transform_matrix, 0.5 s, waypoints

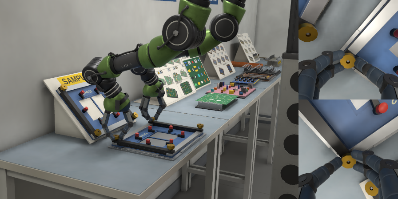R 460 -118 39, 2 0 -100, 53 85 1, 15, tips 0 -18 145, 12 13 146, -12 14 146. L 462 161 38, 2 0 -100, -83 -56 -1, 14, tips 0 18 145, 12 -15 146, -12 -12 146. Base. Camera -227 1308 468, 43 -88 -22, -89 -45 3
right matrix: -0.848 0.530 0.016 0.460 0.530 0.848 0.004 -0.118 -0.011 0.012 -1.000 0.039; gripper: 0.015; thumb: 0.000 -0.018 0.145; index: 0.012 0.013 0.146; middle: -0.012 0.014 0.146
left matrix: 0.558 -0.830 0.015 0.462 -0.830 -0.558 -0.001 0.161 0.009 -0.012 -1.000 0.038; gripper: 0.014; thumb: 0.000 0.018 0.145; index: 0.012 -0.015 0.146; middle: -0.012 -0.012 0.146
base: 0.000 0.000 0.000

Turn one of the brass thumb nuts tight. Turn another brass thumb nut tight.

right matrix: 0.329 0.944 0.004 0.460 0.944 -0.329 0.001 -0.118 0.002 0.003 -1.000 0.041; gripper: 0.000; thumb: 0.000 -0.006 0.140; index: 0.012 0.003 0.142; middle: -0.012 0.005 0.142
left matrix: -0.686 -0.728 0.001 0.462 -0.728 0.686 -0.001 0.160 0.000 -0.001 -1.000 0.039; gripper: 0.000; thumb: 0.000 0.004 0.139; index: 0.012 -0.002 0.142; middle: -0.012 -0.003 0.142
base: 0.000 0.000 -0.001
